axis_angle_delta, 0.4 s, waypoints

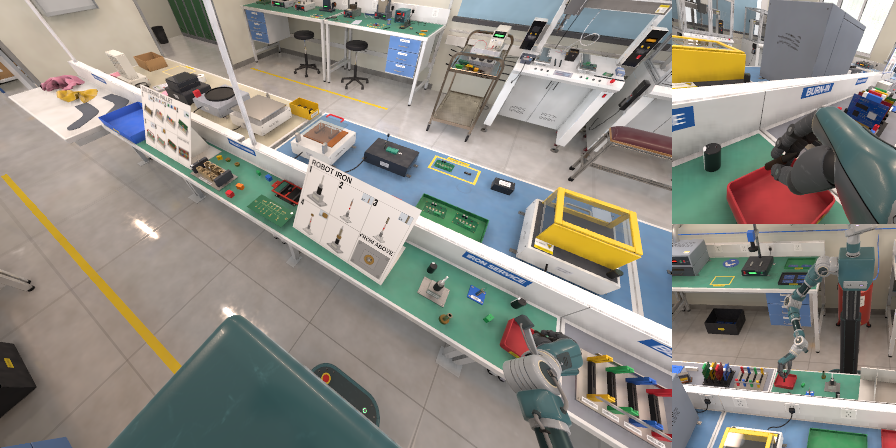R 529 -365 75, 57 -3 -82, 46 -81 35, 2, tips 14 38 124, 24 56 125, 6 53 125, -10 42 57, -22 41 52. Base. Camera 113 36 756, 49 34 -80, 56 -83 0

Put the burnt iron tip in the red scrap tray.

position: -0.1 -0.1 -2.0; rotation: -0.41 0.89 -0.18 0.1; gripper: 0.0; thumb: 0.0 0.7 -0.2; index: -0.1 -0.3 -0.1; middle: 0.0 -0.3 -0.2; ring: 0.0 0.0 0.1; little: 0.0 0.0 0.0
base: 0.0 0.0 0.0
